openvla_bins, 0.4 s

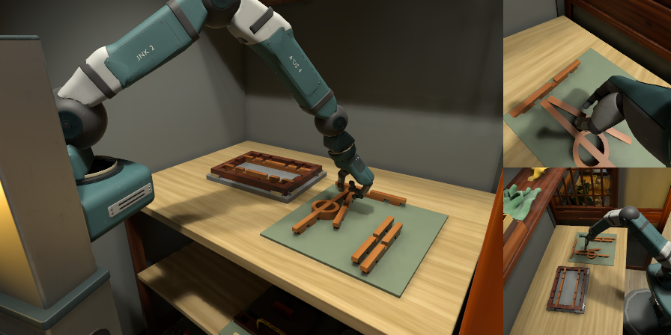R 267 66 880, -10 64 76, 83 47 -29, 12, tips 15 28 124, 15 66 125, 7 43 74. Base. Camera 452, -3 -93 -36

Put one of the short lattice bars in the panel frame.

130 153 137 128 128 128 32 128 128 128 128 128 128 128 128 128 128 128 128
